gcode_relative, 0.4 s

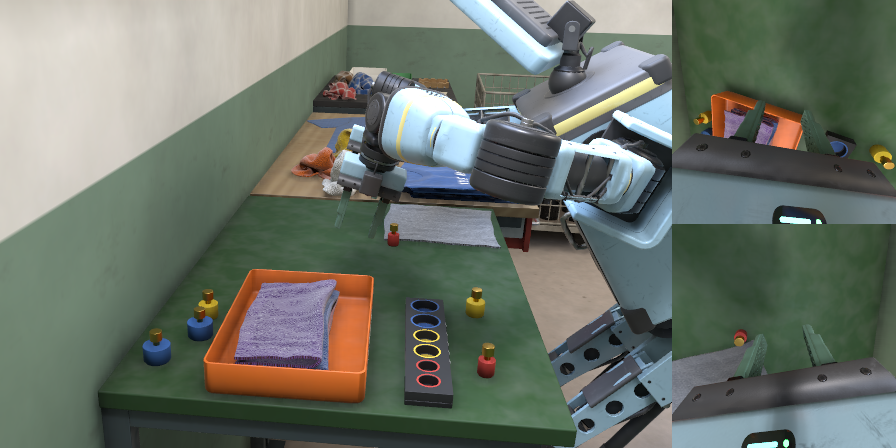R 526 20 130, 26 10 -96, 96 7 27, 51. L 510 244 126, 26 -5 -96, -96 -7 -26, 51. Base. Camera 384 1369 530, 13 -93 -33, -99 -15 2

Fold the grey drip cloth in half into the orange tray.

T1 G91 G1 X-38.3 Y-64.2 Z-4.5 A-0.3 B3.9 C-1.1 S51.2
T2 G91 G1 X-35.8 Y-64.5 Z-4.4 A-0.2 B3.1 C-1.0 S51.0
M100 (base) 0.0 -0.3 0.0
